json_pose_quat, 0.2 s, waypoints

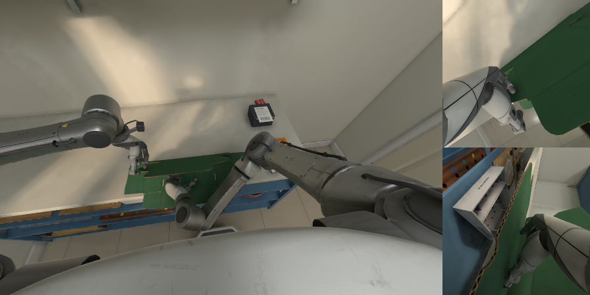R 425 127 805, 81 -29 -51, 35 94 1, 75, tips 9 -11 133, 11 113 133, 6 47 80, -11 43 71. L 398 237 970, -69 0 -73, -73 1 69, 28, tips 15 -20 122, 16 -82 124, 6 -47 81, -11 -44 72. Base. Head -8 56. Camera 120 -9 1479, 55 -8 -83, -14 -99 0
{"right": {"position": [0.425, 0.127, 0.805], "rotation": [0.487, 0.157, 0.855, -0.081], "gripper": 0.075, "thumb": [0.009, -0.011, 0.133], "index": [0.011, 0.113, 0.133], "middle": [0.006, 0.047, 0.080], "ring": [-0.011, 0.043, 0.071]}, "left": {"position": [0.398, 0.237, 0.970], "rotation": [0.261, 0.654, -0.661, -0.260], "gripper": 0.028, "thumb": [0.015, -0.020, 0.122], "index": [0.016, -0.082, 0.124], "middle": [0.006, -0.047, 0.081], "ring": [-0.011, -0.044, 0.072]}, "base": [0.000, 0.000, 0.000], "head": [-0.140, 0.979]}

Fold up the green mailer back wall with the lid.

{"right": {"position": [0.425, 0.124, 0.793], "rotation": [0.477, 0.155, 0.861, -0.086], "gripper": 0.060, "thumb": [0.010, -0.002, 0.136], "index": [0.032, 0.110, 0.135]}, "left": {"position": [0.447, 0.237, 0.993], "rotation": [0.238, 0.663, -0.669, -0.237], "gripper": 0.027, "thumb": [0.015, -0.019, 0.122], "index": [0.016, -0.082, 0.123]}, "base": [0.001, 0.000, 0.000], "head": [-0.140, 0.976]}
